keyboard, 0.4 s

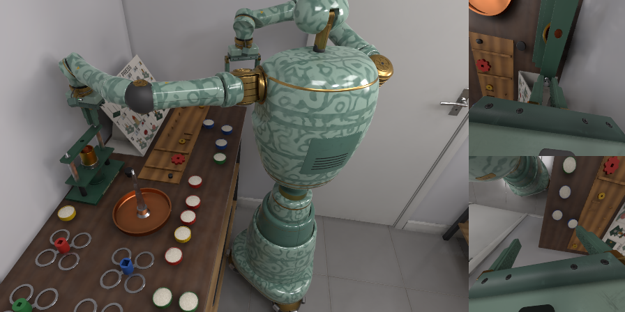R 54 578 1137, 1 100 0, -96 1 -27, 110. L -485 662 899, 0 100 0, -98 0 19, 14. Base. Camera 892, 3 67 74, 100 -4 0

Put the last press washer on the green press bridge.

L> f3 x14
